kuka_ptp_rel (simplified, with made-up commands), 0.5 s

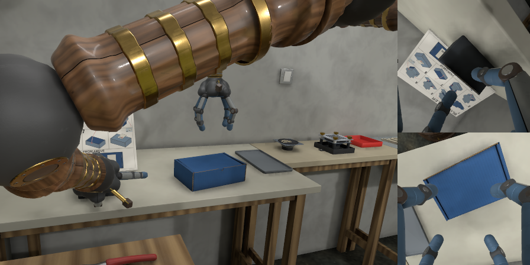R joints 11 101 -116 76 112 -71 38, 733 28 218, -9 0 -100, 94 34 -9, 122, tips 0 -71 179, 72 0 179, 0 71 179, -71 0 179. L joints 94 70 -125 105 -32 -13 96, 686 483 83, 89 -17 -42, -41 8 -91, 44, tips 0 32 179, 144 0 160, 0 -31 179, -146 0 158. Torso joints 452. Base. Camera -192 643 457, 84 -49 -24, -50 -87 5

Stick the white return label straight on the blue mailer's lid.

R: PTP_REL {A1 0.05, A2 0.07, A3 0.01, A4 0.17, A5 -0.02, A6 0.04, A7 0.11}
R: GRIP(78.4)
R: SET_thumb({thumb_x 0.0, thumb_y 19.7, thumb_z 0.1})
R: SET_index({index_x -17.7, index_y 0.0, index_z 0.1})
R: SET_middle({middle_x 0.0, middle_y -18.2, middle_z 0.1})
R: SET_ring({ring_x 17.5, ring_y 0.0, ring_z 0.1})
L: PTP_REL {A1 -1.48, A2 -0.95, A3 0.68, A4 -1.75, A5 0.29, A6 0.13, A7 -0.26}
L: GRIP(44.1)
